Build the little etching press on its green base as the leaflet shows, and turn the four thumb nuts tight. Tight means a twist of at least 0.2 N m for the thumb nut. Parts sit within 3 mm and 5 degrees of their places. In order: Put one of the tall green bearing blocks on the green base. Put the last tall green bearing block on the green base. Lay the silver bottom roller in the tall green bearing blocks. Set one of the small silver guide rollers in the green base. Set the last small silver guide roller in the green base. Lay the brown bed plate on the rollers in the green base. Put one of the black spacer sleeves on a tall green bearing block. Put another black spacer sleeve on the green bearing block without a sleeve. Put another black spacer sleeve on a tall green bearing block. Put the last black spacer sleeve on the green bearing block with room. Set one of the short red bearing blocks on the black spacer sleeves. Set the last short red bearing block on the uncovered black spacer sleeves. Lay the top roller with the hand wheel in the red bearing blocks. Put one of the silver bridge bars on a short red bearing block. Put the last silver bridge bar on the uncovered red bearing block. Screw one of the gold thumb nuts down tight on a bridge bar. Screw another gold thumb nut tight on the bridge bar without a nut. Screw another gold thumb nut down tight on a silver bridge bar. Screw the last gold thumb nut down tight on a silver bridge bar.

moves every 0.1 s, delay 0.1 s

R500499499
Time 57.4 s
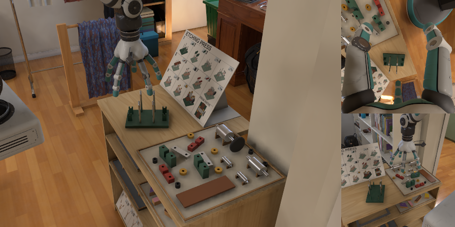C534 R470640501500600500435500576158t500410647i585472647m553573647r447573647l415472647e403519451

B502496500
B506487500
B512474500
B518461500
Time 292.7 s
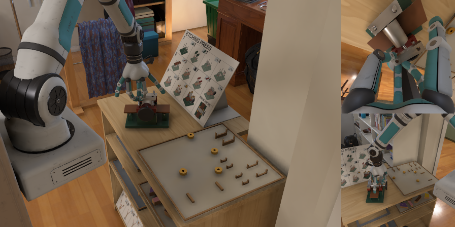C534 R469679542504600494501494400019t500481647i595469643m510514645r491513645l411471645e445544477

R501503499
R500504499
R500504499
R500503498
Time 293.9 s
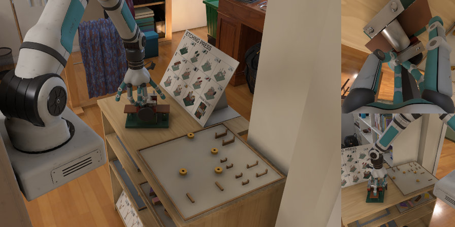C534 R469685542502600495501495400019t500481647i595469643m511514646r490513646l411471645e447547479

R502501499
R501499498m504489496
R500499497
R499499497
R498499498
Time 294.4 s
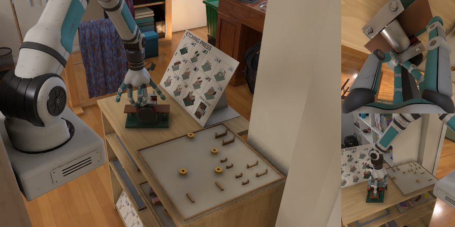C534 R469685542502600495502495400019t500481647i595469643m511513645r490513646l411471645e447547479

R498499500
R500499501
hold
R501500499
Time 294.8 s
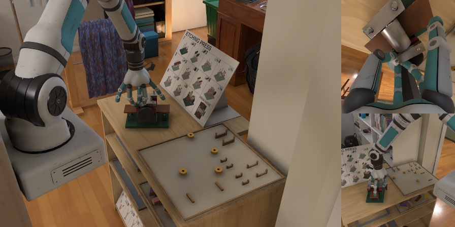C534 R469686542502600495501495400020t500481647i595469643m511514645r490513646l411471645e447548480

R501501498
R501502498
R500503499
R500504499
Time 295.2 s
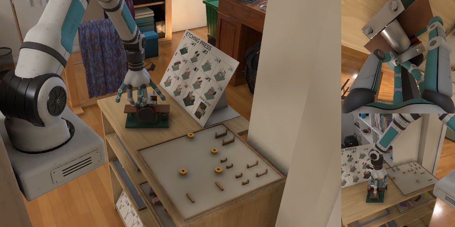C534 R469686542502600495501495400020t500481647i595469643m511513645r489513646l411471645e447548480

hold
hold
hold
hold
R501502498499500503500
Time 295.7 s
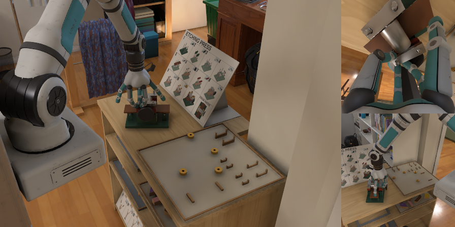C534 R469687542502600495501495400020t500482647i595469643m511514645r489513646l411471645e447548480

R501500499499500506500
R502499499500501508500
R502498499500501507500
R501498499500500504500
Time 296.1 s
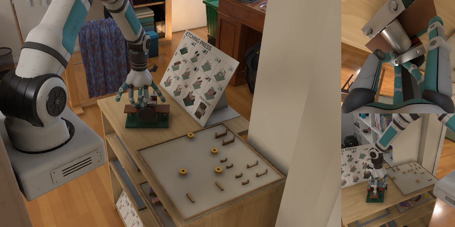C534 R469686542493600494501494400020t500481647i595469643m511514645r489513647l411471645e450549480

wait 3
R502499499t500519489r500486494
hold
R501499498
R500499497
R499499498
